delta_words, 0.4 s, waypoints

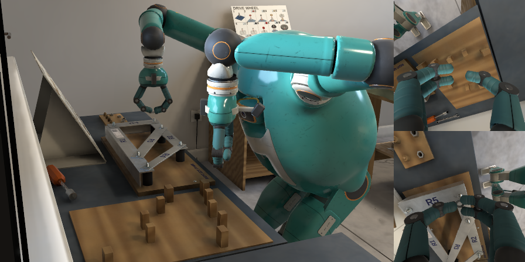R -133 421 1524, -1 100 0, 99 1 14, 5, tips 0 -13 130, 12 9 131, -12 10 131. L 51 367 947, 0 100 1, -15 1 -99, 19, tips 0 19 129, 12 -18 131, -12 -17 130. Base. Camera 504, 0 30 95, 100 -1 0

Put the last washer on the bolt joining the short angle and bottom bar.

R right 6 down 5 near 6 tipaway 0 close 5t500504497i500496498m500496498 L away 1 close 1t500500500i500500500m500499500 B500500500
